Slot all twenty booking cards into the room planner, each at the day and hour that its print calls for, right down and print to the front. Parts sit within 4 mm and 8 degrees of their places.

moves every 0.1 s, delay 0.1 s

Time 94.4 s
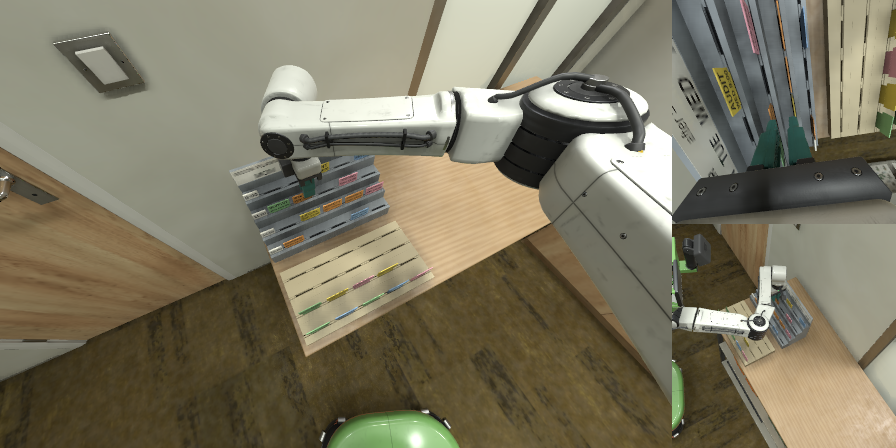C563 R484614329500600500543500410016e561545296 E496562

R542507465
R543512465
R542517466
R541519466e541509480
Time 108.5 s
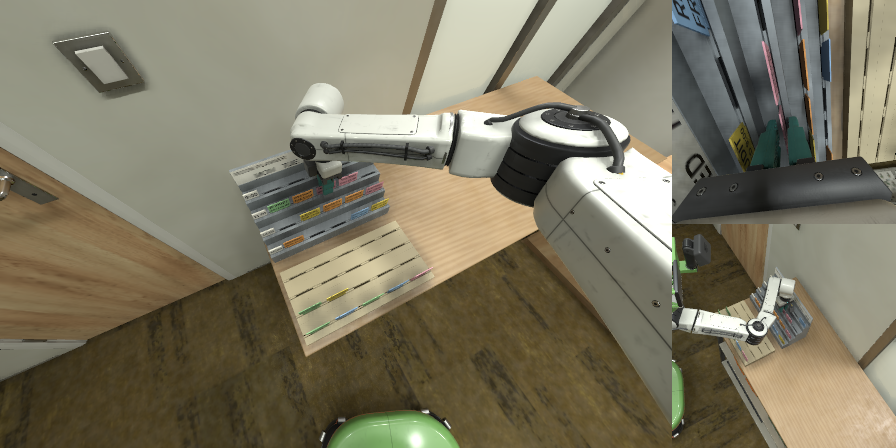C563 R493628341500600500543500410016e563552294 E496562

hold
hold
R500486500
R500472498e506483503
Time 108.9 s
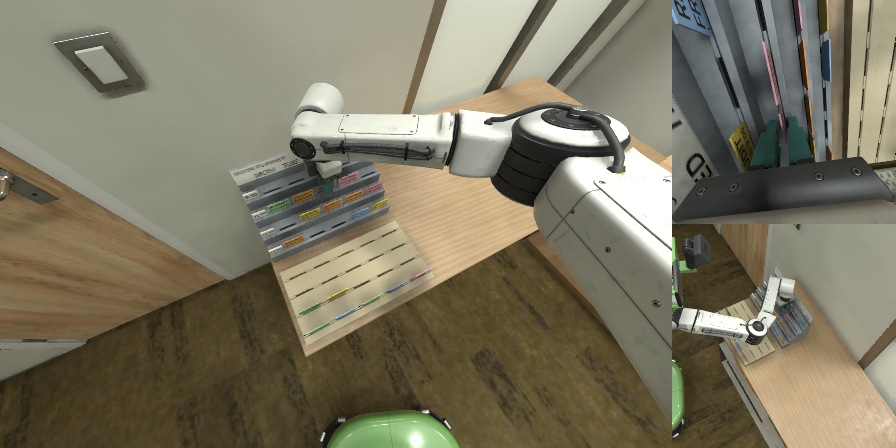C563 R493626341500600500543500410016e564551294 E496562

R502464487
R503465474
R505476460
R506490450e526498494
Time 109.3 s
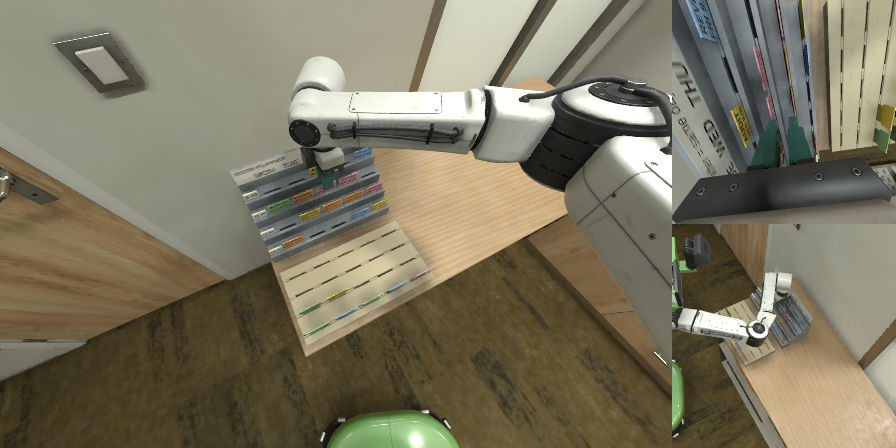C563 R494614334500600501543501410016e569545295 E496562

R506502445e523504493
R506508445e521508492
R506513445e516513492
R506516446e513515492
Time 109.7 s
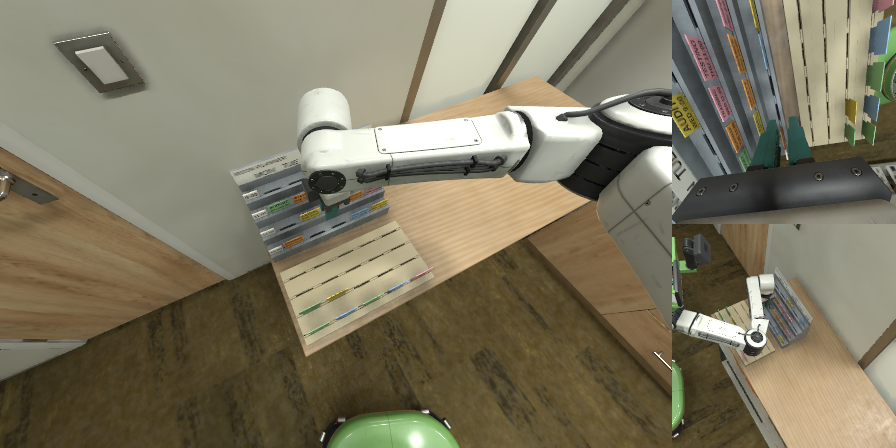C563 R497615308500600501543501410016e581548291 E496562

R506520447
R506522449
R506525450
R505527453
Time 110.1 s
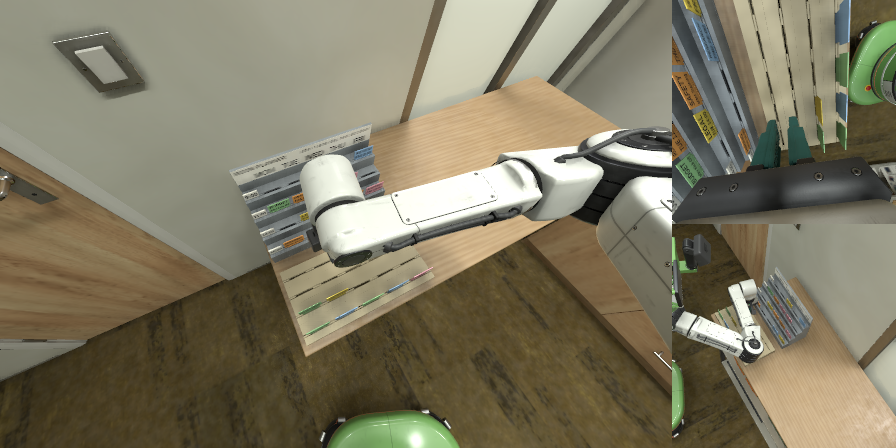C563 R499625286500600500543500410016e584557287 E496562

R504528460
R503528469
R503522482
R501515492e499506497
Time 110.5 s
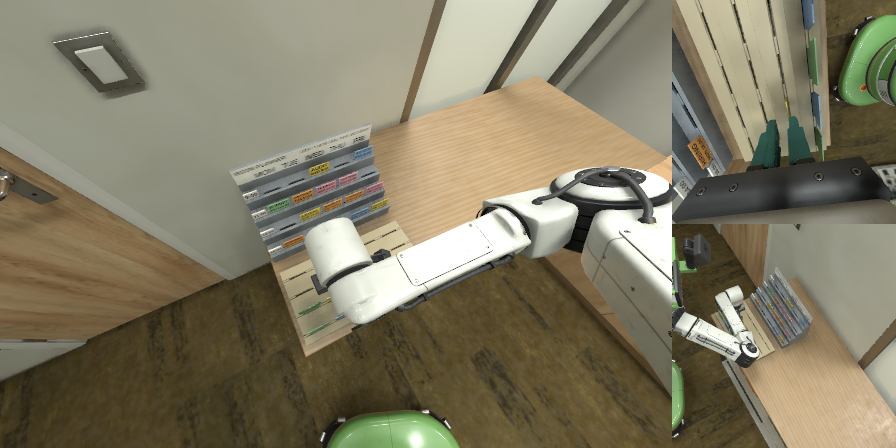C563 R500636273500600500543500410016e585566283 E496562

R501508498
hold
hold
hold
R499508500
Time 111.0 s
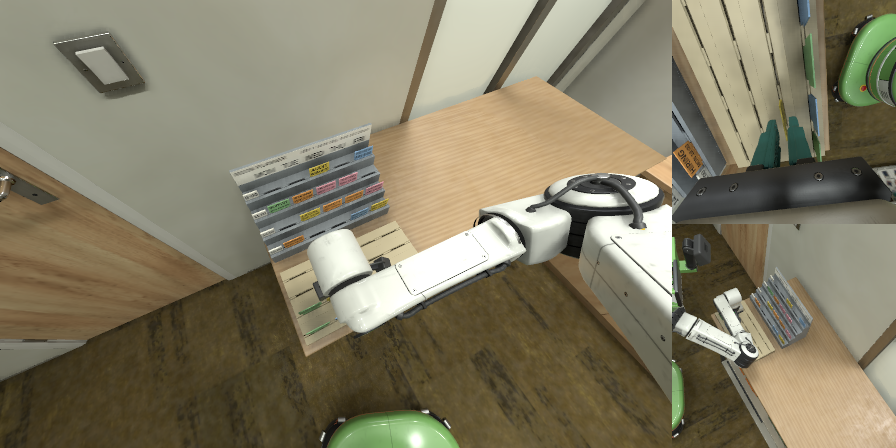C563 R500638272500600500543500410016e585566282 E496562

R499516500
R500517500
R501511501
R500506500
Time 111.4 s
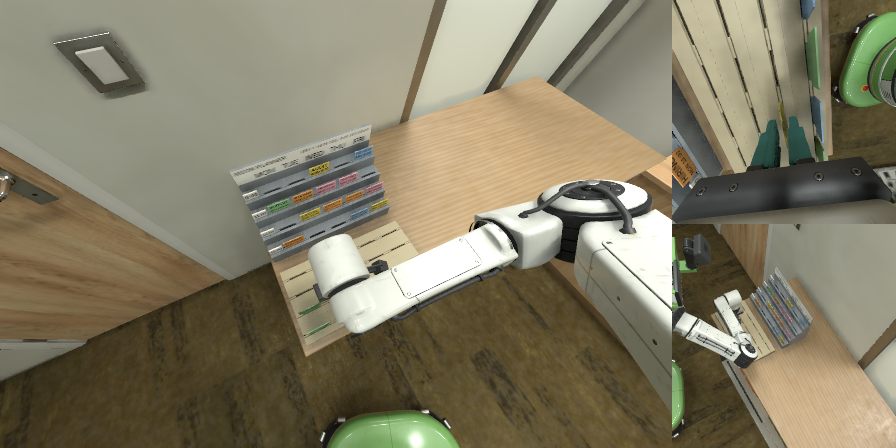C563 R500643272500600500543500410016e584569281 E496562

hold
hold
R501499500500500500484
hold
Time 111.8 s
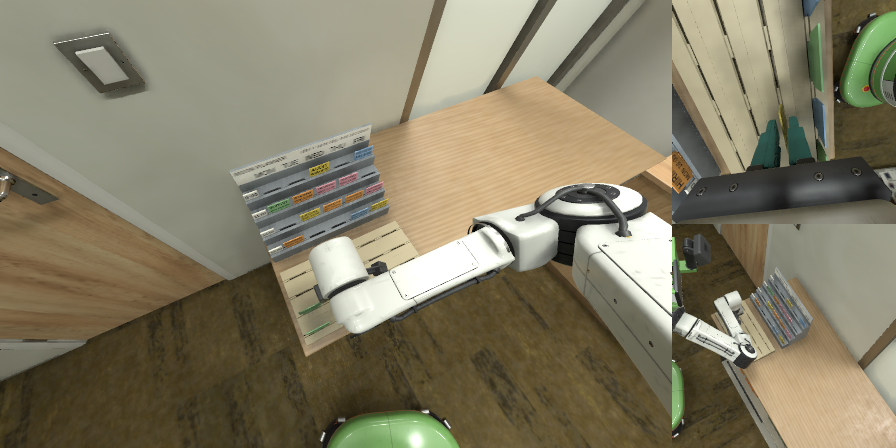C563 R500645272500600500543500410016e584570281 E496562

hold
hold
hold
hold
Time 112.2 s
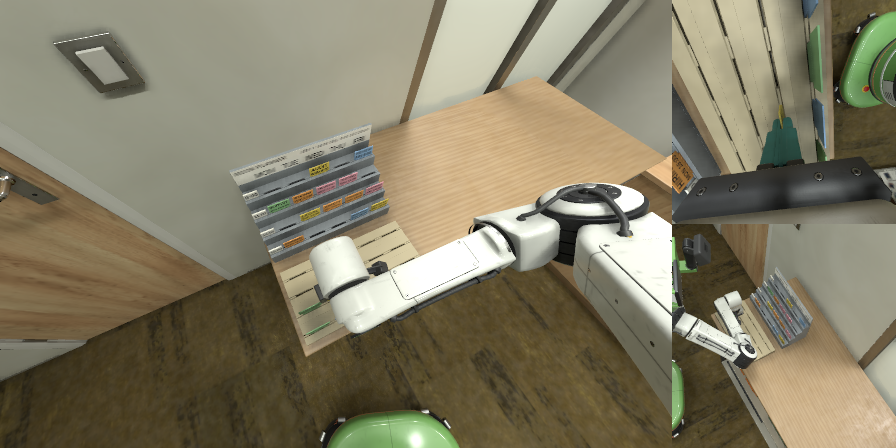C563 R500645273500600500543500410001e584570281 E496562

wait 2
R499484500
R499467501
R500456505
R501455512
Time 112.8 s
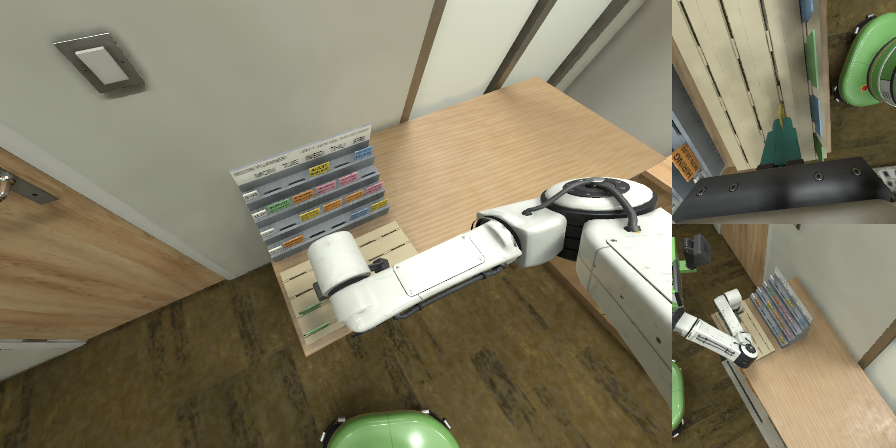C563 R500636273500600500543500410001e585564283 E496562

R501460524
R501469534
R501483543
R500494548e500485505
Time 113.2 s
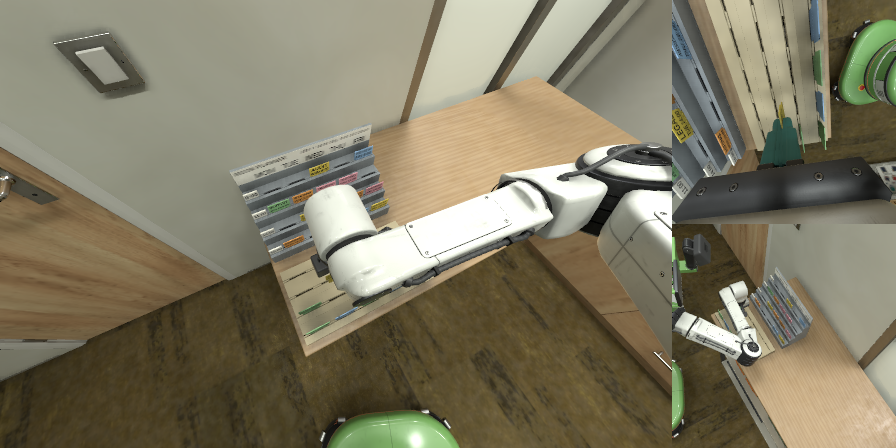C563 R501621284500600500543500410001e586555286 E496562

R501503550e497489505
R501509549
R501514548
R501517546
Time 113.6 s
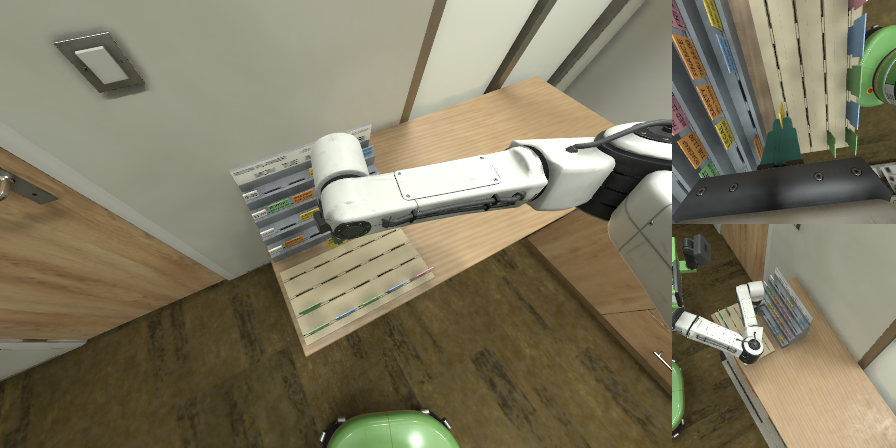C563 R501622303500600499543499410001e585552288 E496562

R501519541
R501519534
R500515521e491504502
R500511510e495502501
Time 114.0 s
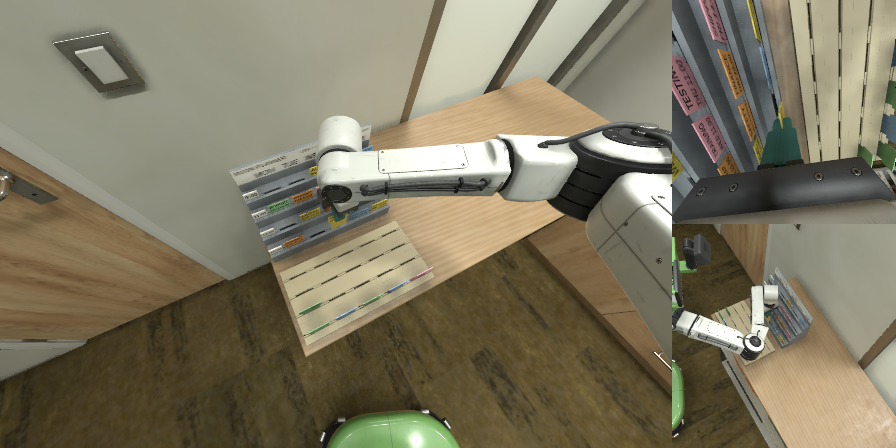C563 R502630320500600499543499410001e580554289 E496562

R500505503
hold
hold
hold
